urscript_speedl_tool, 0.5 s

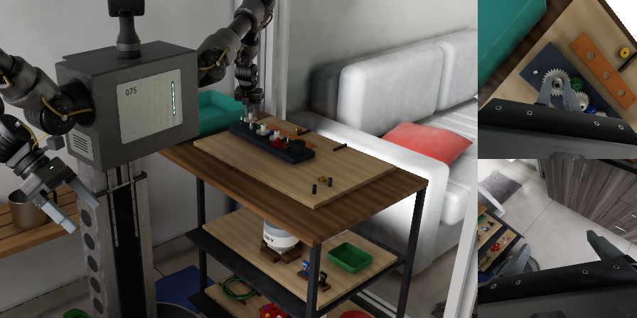R -312 576 936, 68 71 -18, -11 -15 -98, 110. L 53 824 2142, 10 95 29, 94 0 -33, 21. Base. Camera 943, 0 44 90, 100 0 0

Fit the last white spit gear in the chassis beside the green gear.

speedl(in_tool([0.000, 0.000, 0.000, 0.00, 0.00, 0.00]), a=5) # right
rq_move(0) # right
speedl(in_tool([-0.008, 0.002, 0.021, 0.01, 0.00, -0.02]), a=5) # left
rq_move(255) # left
set_base([0.000, 0.000, 0.000])
